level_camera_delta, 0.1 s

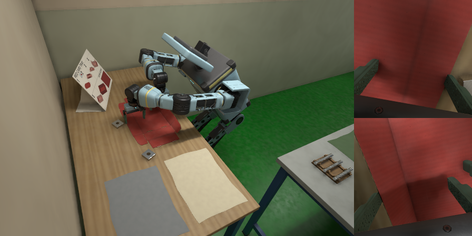R -66 824 1125, -3 100 -1, -88 -3 -47, 110. L -215 873 1039, 0 100 0, -88 0 -48, 110. Base. Camera 1688, 4 63 77, 100 -6 0

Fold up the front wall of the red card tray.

R494500497499500502500 L502513501500501499500 B500500500
